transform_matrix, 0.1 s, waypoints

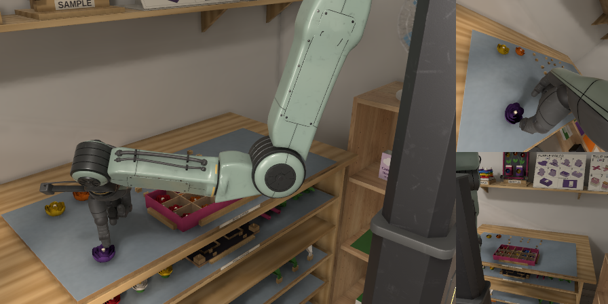R 497 231 934, 1 -1 -100, 68 -73 1, 41, tips 20 15 149, 20 97 150, 8 53 90, -13 49 80. Base. Camera -256 697 1506, 59 -70 -41, -77 -64 0
matrix: 0.732 0.681 0.011 0.497 0.681 -0.732 -0.005 0.231 0.004 0.011 -1.000 0.934; gripper: 0.041; thumb: 0.020 0.015 0.149; index: 0.020 0.097 0.150; middle: 0.008 0.053 0.090; ring: -0.013 0.049 0.080
base: 0.000 0.000 0.000

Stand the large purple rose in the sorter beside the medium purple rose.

matrix: 0.724 0.689 0.005 0.493 0.689 -0.724 0.002 0.244 0.005 0.002 -1.000 0.928; index: 0.019 0.097 0.150; ring: -0.013 0.048 0.080
base: 0.001 0.000 0.000
